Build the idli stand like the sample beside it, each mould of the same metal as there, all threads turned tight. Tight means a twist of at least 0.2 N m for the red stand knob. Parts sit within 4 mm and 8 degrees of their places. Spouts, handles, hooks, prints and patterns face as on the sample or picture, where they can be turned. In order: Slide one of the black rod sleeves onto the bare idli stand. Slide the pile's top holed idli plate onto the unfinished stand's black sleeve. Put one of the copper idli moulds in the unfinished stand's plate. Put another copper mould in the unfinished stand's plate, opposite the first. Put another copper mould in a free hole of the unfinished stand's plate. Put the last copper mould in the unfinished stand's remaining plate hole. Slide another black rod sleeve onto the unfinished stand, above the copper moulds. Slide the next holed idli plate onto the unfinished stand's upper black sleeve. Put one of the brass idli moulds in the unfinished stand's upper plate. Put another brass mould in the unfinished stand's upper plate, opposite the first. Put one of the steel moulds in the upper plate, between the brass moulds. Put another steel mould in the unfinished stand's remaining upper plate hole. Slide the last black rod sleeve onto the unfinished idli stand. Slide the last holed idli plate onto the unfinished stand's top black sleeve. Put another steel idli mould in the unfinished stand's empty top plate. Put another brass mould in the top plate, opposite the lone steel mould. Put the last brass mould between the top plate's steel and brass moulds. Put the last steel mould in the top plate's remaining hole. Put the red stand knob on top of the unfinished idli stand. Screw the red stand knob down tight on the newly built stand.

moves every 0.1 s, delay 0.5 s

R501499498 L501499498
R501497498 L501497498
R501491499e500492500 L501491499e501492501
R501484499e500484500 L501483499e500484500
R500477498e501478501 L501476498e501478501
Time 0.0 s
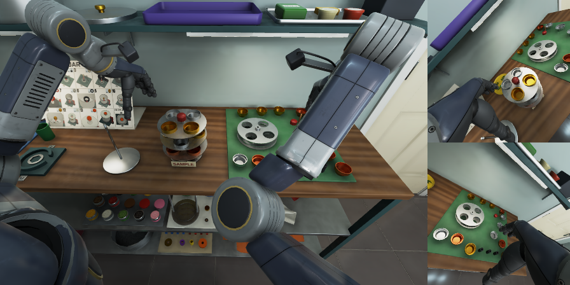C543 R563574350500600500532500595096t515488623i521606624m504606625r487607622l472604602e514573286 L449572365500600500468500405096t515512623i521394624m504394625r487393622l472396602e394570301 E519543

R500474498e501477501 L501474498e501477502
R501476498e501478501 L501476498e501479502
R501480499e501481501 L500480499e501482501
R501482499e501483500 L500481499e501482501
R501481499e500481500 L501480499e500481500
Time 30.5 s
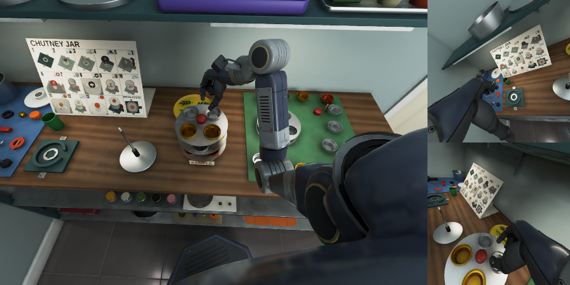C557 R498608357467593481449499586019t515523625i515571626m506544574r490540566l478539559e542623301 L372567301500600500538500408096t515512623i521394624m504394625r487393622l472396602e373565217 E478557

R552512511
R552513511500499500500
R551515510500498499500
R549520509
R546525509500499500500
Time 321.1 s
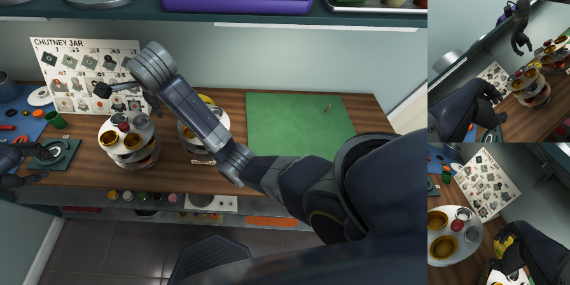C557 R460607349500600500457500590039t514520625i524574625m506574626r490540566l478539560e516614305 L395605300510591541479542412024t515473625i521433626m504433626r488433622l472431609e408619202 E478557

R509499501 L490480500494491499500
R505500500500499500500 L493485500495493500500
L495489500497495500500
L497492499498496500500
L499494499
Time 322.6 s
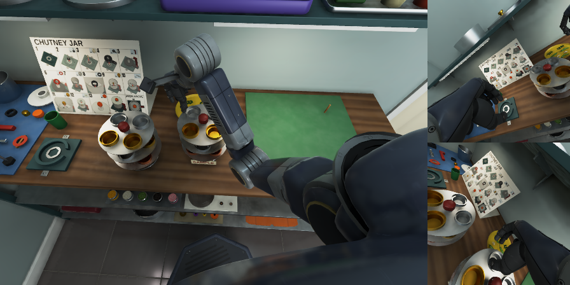C557 R472607353500600500445500583040t515519625i524575625m506575626r490540566l478539560e525618305 L383585300498598518511518402024t515473625i521433626m504433626r488433622l472431609e380589208 E478557

R450502485 L533539499507514499500e550540494
R456503487500501501500 L533539502508514498500e552535498
R465506490 L532537505508513498500e558534508
R479512493 L529532510508511498500e559531521
R492516497 L526526514507509498500e554525528
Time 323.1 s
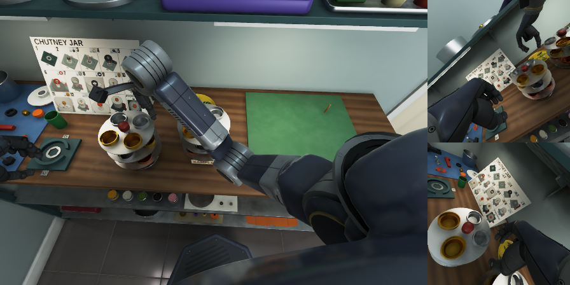C557 R449607346501600500446501584042t515518625i524576625m506576626r490540566l478539560e515613305 L397602299503596529490529405024t515473625i521433626m504433626r488433622l472431609e395608202 E478557

R500517499 L521519516505505498500e539515526
R502514499 L515511516504503499500e523508518
R501509499 L509506514503501499500e511503511
R501505499 L505503510502500499500e505501507
R501502499 L504501507502500500500e503501504
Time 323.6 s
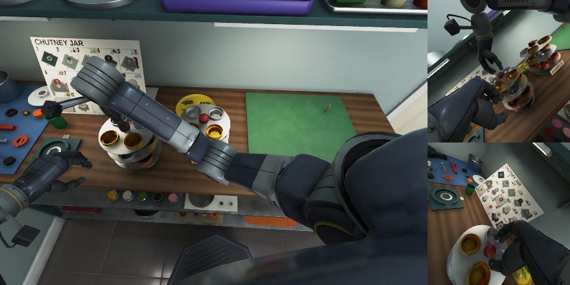C557 R430612341501600500447501585042t515518625i524576625m506576626r490540566l478539560e504607304 L413621303514590541471543415024t515473625i521433626m504433626r488433622l472431609e426628205 E478557

L503501504e501501503
hold
hold
hold
Rt500506500i500495500m500494500
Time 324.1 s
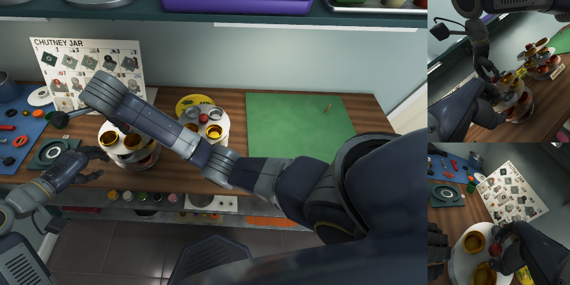C557 R429618341500600500447500585042t515518625i524576625m506576626r490540566l478539560e506610301 L419626310518587546468549419024t515473625i521433626m504433626r488433622l472431609e439632214 E478557

R502499500 L502499500
Rt500506500i500495500m500494500 L503499502
Rt500505500i500495500m500494500 L503500504
Rt500505500i500495500m500494500 L504500505
Rt499500500i500495500m500494500 L504500505
Rt500502499i499499500m500498499 L503500504
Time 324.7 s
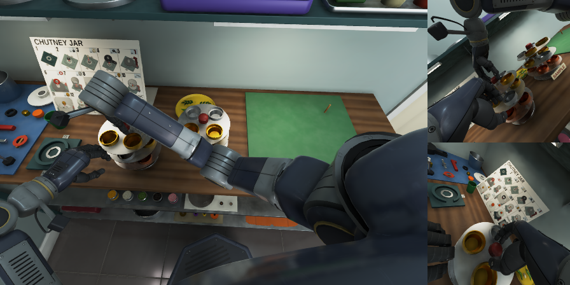C557 R429618341500600500447500585037t515521625i524573625m506572626r490540566l478539560e506610301 L419626311518587546468550419024t515473625i521433626m504433626r488433622l472431609e439633215 E478557

Rt501518495i498493498m499492496r500500499l501500499 L503500504
Rt503534487i498486495m499485493r500500497l501500497 L503500503
Rt505543480i497479492m499479490
Rr500500497l501500497 Li501498500m500496501
R501499500500501500500m499479490r500500497
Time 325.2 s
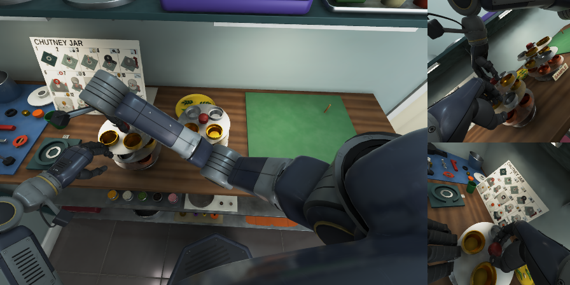C557 R429618341500600500447500585027t515524625i524567626m507565626r490540566l478539560e506610301 L420627314518587546468550419024t515473625i521433626m504434625r488433622l472431609e437632214 E478557

R501499500500507500500l500500498 Lm500495502
R501499501501513500500r500500497l500500498 Li500497500m500494502
R502499501501515500500 Li500496500
R502499501500516500500r500501497l500501498 Lm499493503
R503499501500516500500 Li500497501
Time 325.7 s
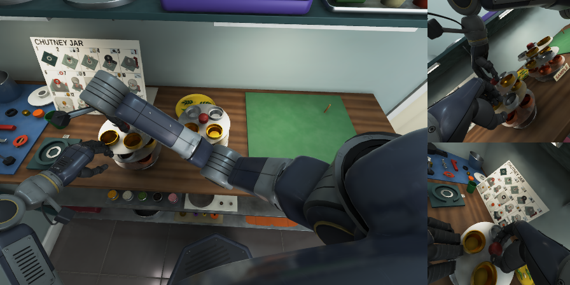C557 R430618341500600500447500585022t515528624i523566625m506565625r490540562l479539556e506611302 L420626315518587547468550419021t515473625i521436625m504437624r488433622l472431609e436632215 E478557

R503499501500515500500
R503499501500510500500t510541480r500501498l500501498 Lm500493502
Lm500493502
hold
Rt511541480m501478489r499502499l500501500 Lm500493502
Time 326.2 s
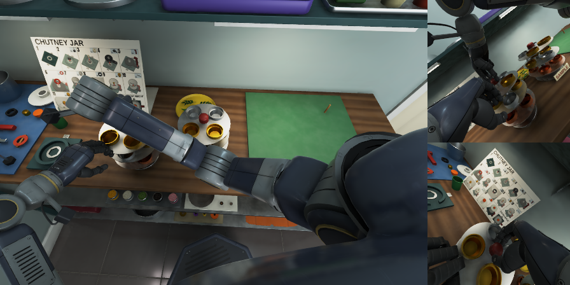C557 R429618341500600500468500595022t511528624i523565625m504565625r490540558l479540553e503609301 L420626315517587547469550419023t515473625i521434625m504436625r488433622l472431609e437632215 E478557

hold
Rt509536485i498483494m502481491 Lm500493502
Rt503516496i499492498m501492497r500499500 Lm501492502
Rt499500500i500501500m499500500r501499500l500499500
Rt499498500i499502500m499502500 Li500499501
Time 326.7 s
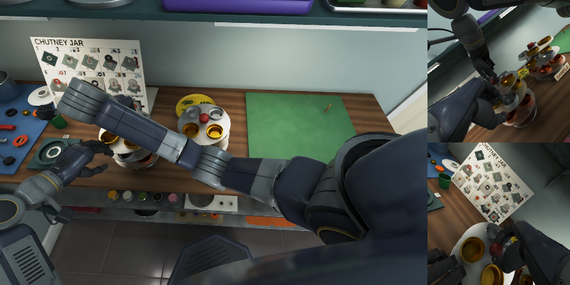C557 R430618341500600500479500598022t512528624i523565625m504565625r490542556l478541551e501608300 L420627315517587547469550419024t515473625i521433625m504435625r488433622l472431609e437632215 E478557

Rt499498500i499503500m499503500
Rt500497500i500503500m500503500
Rt501492500i500508500m500507500r499500503l501500501
Rt502493500i500508500m502505500r499499504l501498505 Li500500499m500492502
Rt502496500i500504500r500498507
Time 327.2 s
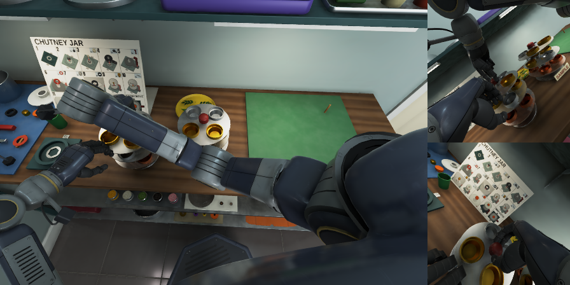C557 R430618341500600500479500598025t512526624i524567625m504567626r490542556l478541551e501607300 L420627315517587547469550419024t515473625i521433625m504434625r488433622l472431609e437632215 E478557

Rt502499500i500499500r500499505l500499503 Lm499492502
Rm501500499r500500504l500500502
Rr500500502 Li500501500
Rr500500502l501500502
Rt500501500r500500502
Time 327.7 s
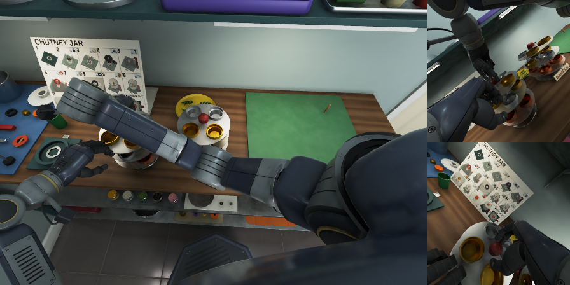C557 R430618341500600500479500598041t513519624i523576625m505574626r490541559l478540554e501607300 L420627315517587547469550419024t515473625i521433626m504434625r488433622l472431609e437632215 E478557

Rl500500502
Lm500491502
Rl500500501
hold
R502500501
Lm500491503
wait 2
Rt500505500i500495500m500496500
hold
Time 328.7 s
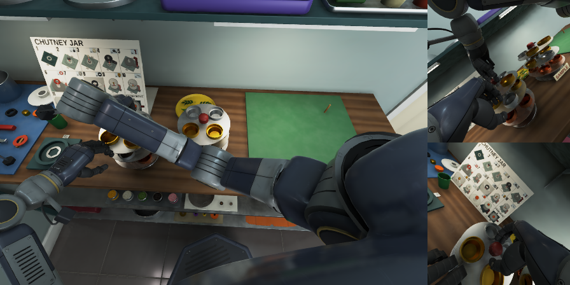C557 R430618341500600500479500598040t515519624i523575625m506574625r490540566l478539559e501607300 L420627315517587547469550419023t515473625i521434625m504434625r488433622l472431609e437632215 E478557

Ri500495500m500496500
Rt500504500i500495500m500496500
Rt500504500i500495500m500496500 L504500501
Rt500504500i500499500m500496500 L504500502
Rt500501500i500498500m500501500 L504500503
R502500499500501500500t502516496i499491498m500494498r500500498l500500499
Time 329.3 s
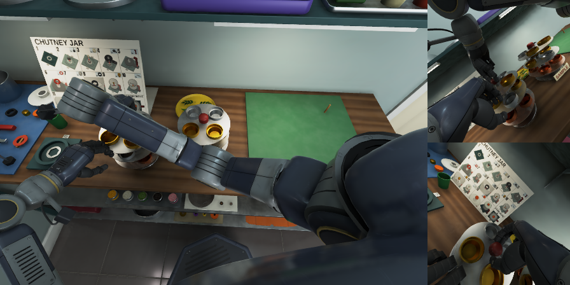C557 R430618342500600500479500598032t515523624i523570625m506570625r490540566l478539559e501607300 L420627315517587547469550419024t515473625i521434625m504434625r488433622l472431609e437632215 E478557

R502500500500507501500t503531488i498482494m500486494r500500497l501500497 L505500502
R501500500500512501500t505540481i497477491m499480491r500500497 Lm499489503
R501499500500515500500r500500497l501501497 L506501501
R502499500500516500500t508540481i496477492m499479491r500500497
R503499500500516500500t510539481r500500497l500500498 L506500501m500488504
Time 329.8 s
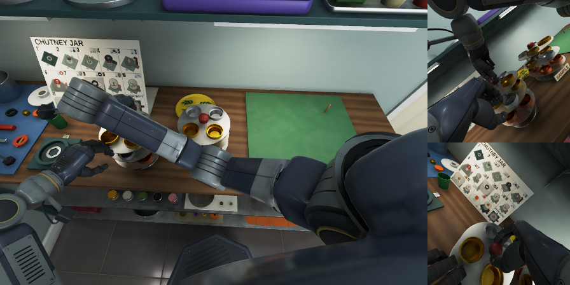C557 R430618342500600500479500598027t515526625i524568626m506568625r490540566l478539559e501607300 L420627315517587547469550419023t515473625i521434625m504435625r488433622l472431609e436632215 E478557

R503499500500515500500t512539481r500500497l500500498 L506500501
R503499499500509500500 L506500501500501499500
R503499499t514540481m499478490r500501497l500501498
R503499499499501500500 L506501501500501500500m501488503
Lm501487503
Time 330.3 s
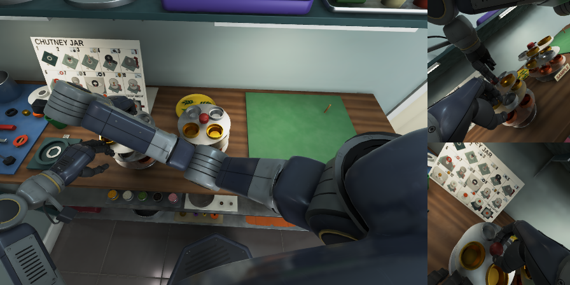C557 R430618342500600500503500600022t509529624i524565625m506567625r490540561l479540555e497605299 L421627315517587547469550419023t515473625i521434625m503435625r488433622l472431609e438632215 E478557

Rt514540481i497477491r499501499l500501499
R502499499500501500500
R502499499500504500500
R502499499500507500500t515540480r500501499
R502499499499508500500 Lm500487503
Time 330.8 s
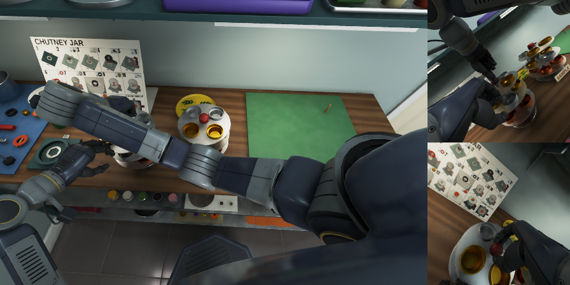C557 R430618342500600500514500599023t510529624i523566626m507567625r490541557l479541552e495603298 L421627315518586547470550419023t515473625i521434625m504435625r488433622l472431609e439632215 E478557

R502499499499508500500
R502499498500505500500
hold
Rt515540480
hold
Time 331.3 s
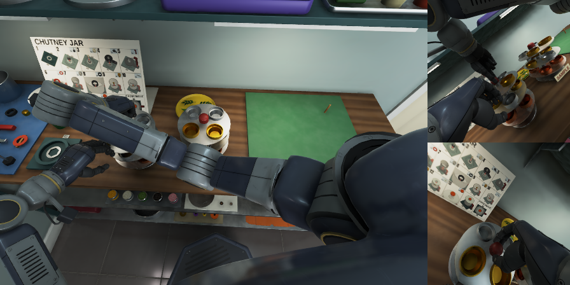C557 R430618342500600501520499598023t511529624i524566626m507567625r490542556l478542551e494602297 L421627315517586547470550419023t515473625i521434625m504434625r488433622l472431609e439632215 E478557

R502499499499501500500
R502499499500504500500
R501499498500507501500t515540479
R501499498500506501500 Lm501487504
hold
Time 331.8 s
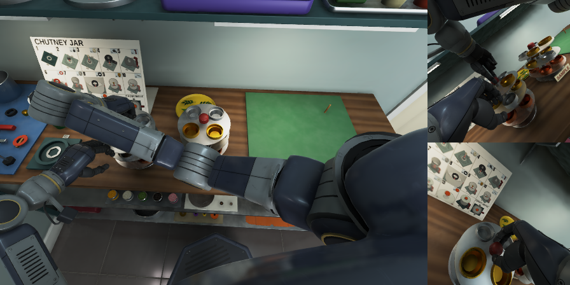C557 R430618342500600501526499597023t512529624i524566626m507567625r490543556l478542551e492600297 L421627315517586547470550419023t515473625i521434625m504434625r488433622l472431609e439632215 E478557

hold
R501499499499500500500 Lm500487503
Rt515540480i496475490m498477489
R500499498
hold
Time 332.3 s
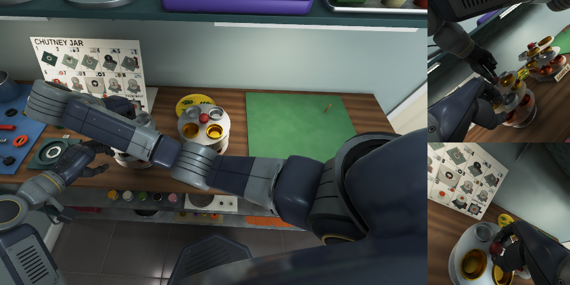C557 R430618342500600501532499595023t513529624i524567626m507567625r490543556l478542551e491599297 L421627315517586547470550419024t515473625i521434625m504434625r488433622l472431609e439632215 E478557

Ri497474490m503482492
Lm500489503
Rt508527489i497482494m502488495
Rt501507498i497496499m499496498 Lm500489502
R498499499t499499500i497501500m497500500
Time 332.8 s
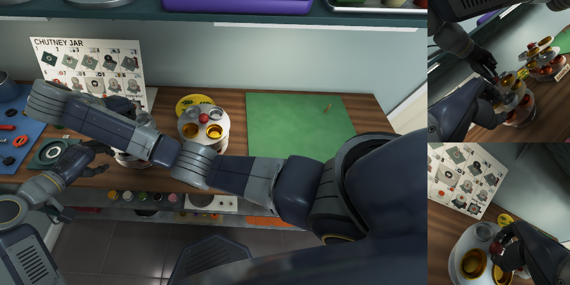C557 R430618342500600500532500595022t515529624i523567626m502564624r490543556l478542551e491599297 L421627315517586547470550419024t515473625i521434625m504433626r488433622l472431609e438632215 E478557

R501499501t500497500i499502500m498501500 Lm500490502
R502500502500493501500t501499500i499500500m499499499
R503500501500473500500t501498500i499501500m499500499 Lm500492502
R503500500499454500500t501491500i499506500m500507500r500499502l500499501
R502500500499446500500i500505499m501510500r500497503l500499504e536525512 Lm500493502
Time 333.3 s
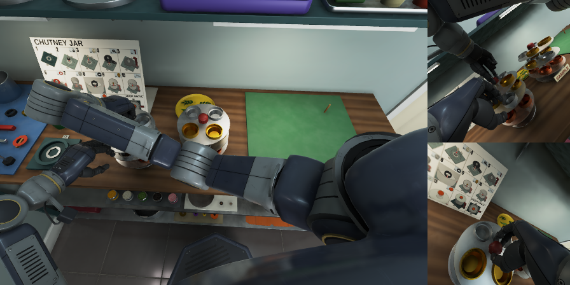C557 R430618342500600500532500595024t515529624i525569626m503567625r490543556l478542551e490599297 L421627315518586547469550419024t515473625i521434625m504432626r488433622l472431609e438632215 E478557

R502499500500445501500t500504500i501492499m505498501r500498510l501498508
R501499500500445501500t499505500i501494499m505497500r500499508 Lm500494502
R501499500500452501500t499505500i500495500m503496500
R502499500500473501500t500504500i499500500m501495500 Lm500494502
R502500500500491500500
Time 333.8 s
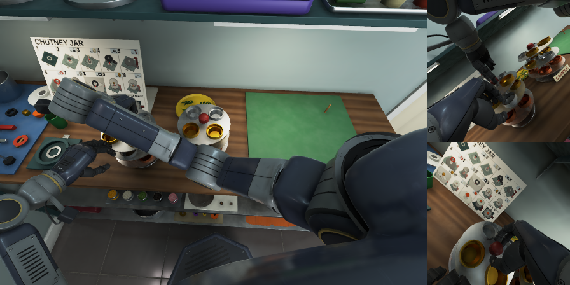C557 R430618342500600499485501599036t516522624i523574626m501571625r490542557l478541552e498606299 L422627315518586547469550419025t515473625i521434625m504431626r488433622l472431609e438632215 E478557

Rt500501500i500499500m500499500 Lm500494502
Rt501517496i499490498m499492497r500500499l500500499
Rt503532488i498483495m499485493r500500497l500500497 Lm500495501
Rt505539482i498480493m499481491l501500497
Rt504531487i498485495m500485494r500500497
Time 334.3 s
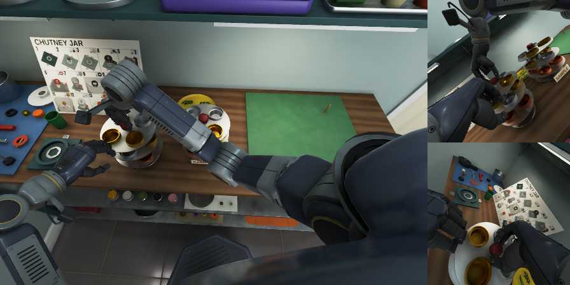C557 R430618342500600500421500562027t515526624i524568625m507569626r490540566l479539559e510612304 L421627315518586547469550419024t515473625i521434625m504432626r488433622l472431609e438632215 E478557

R501500500500503501500t503527490i498487496m500487495r500500497l501501498 L503500501m500496501
R501501500500510500500t503526490l500500498
R501502500500516500500t504530488i497485495m499485494r500500497l500500498
R501502500500519500500t505534485i497483494m499483493l500500498 L503500500
R502502500500520500500t508538482i497482493m499481491r500501497l500501498
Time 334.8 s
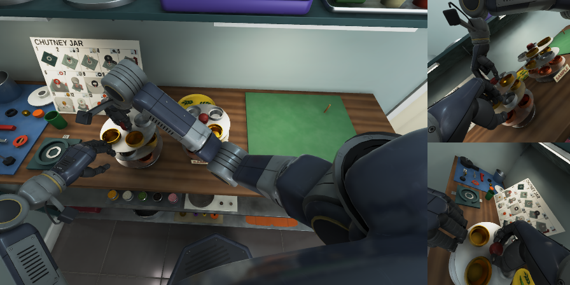C557 R430618342500600500421500561022t515529624i524566625m506567625r490540563l479539557e510611304 L421627315518586547469550419024t515473625i521434625m504432626r488433622l472431609e438632215 E478557

R503501501500520500500t511538481m500480491l500501498 Lm500497502
R503501502500520500500t512538482l500501498
R503501502500521499500m499478491r500501499
R504501502500518499500 L504500500
R504501501500511500500t515537482m497478490r500501499l500501499 Lm500498500
